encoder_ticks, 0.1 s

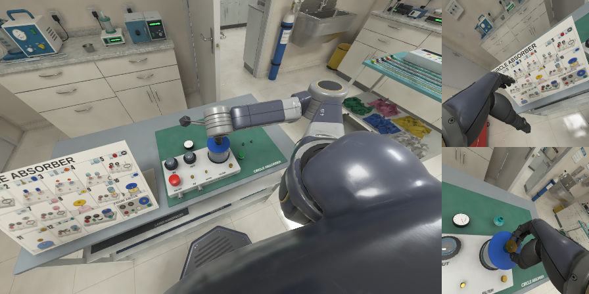R joints 51 85 -94 123 48 -102 107, 425 -225 164, 0 0 -100, 78 -62 1, 18, tips 9 29 123, 25 65 125, 7 60 123, -10 43 56, -22 42 51. L joints -91 -67 146 124 83 -114 16, 319 369 310, 0 0 -100, -100 0 0, 96, tips 15 12 123, 21 -106 124, 4 -106 125, -13 -107 122, -28 -104 102. Torso joints 557. Base. Head -30 54. Camera 95 -38 628, 51 -30 -81, -50 -86 0
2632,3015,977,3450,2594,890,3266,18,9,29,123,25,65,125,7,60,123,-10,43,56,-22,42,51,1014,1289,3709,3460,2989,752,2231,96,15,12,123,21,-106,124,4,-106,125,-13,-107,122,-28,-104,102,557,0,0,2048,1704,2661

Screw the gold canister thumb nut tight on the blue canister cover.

2608,3014,982,3436,2605,865,3302,2,28,66,106,21,44,117,6,48,119,-10,43,56,-22,42,51,1014,1290,3708,3458,2987,753,2229,96,15,12,123,21,-106,124,4,-106,125,-13,-107,122,-28,-104,102,557,0,0,2048,1704,2661
